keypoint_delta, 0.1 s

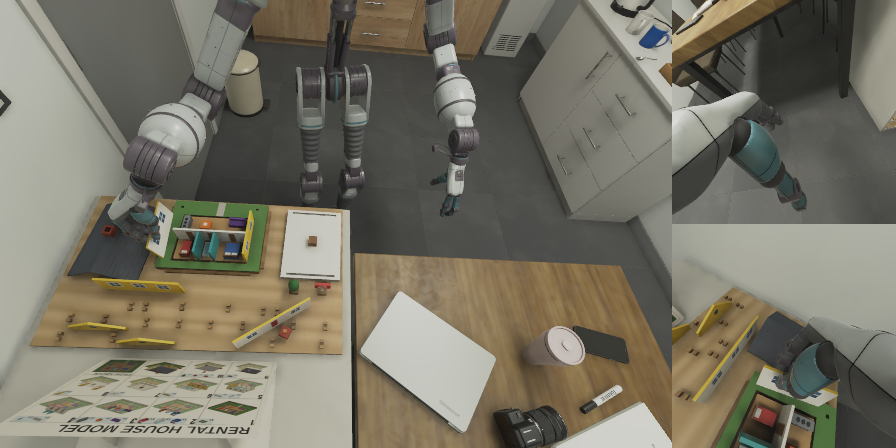R -427 783 418, 17 97 -15, -99 17 1, 0, tips 21 47 153, 34 67 155, 9 69 154. L 512 1040 779, -12 99 12, -23 -15 96, 119, tips 22 14 152, 30 -130 154, 6 -130 154. Base. Camera 1661, 7 85 52, 100 -8 0

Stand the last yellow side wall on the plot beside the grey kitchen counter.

R502519512500501502500501503t503527489i497486494m499488494 L500500499500500501500500501
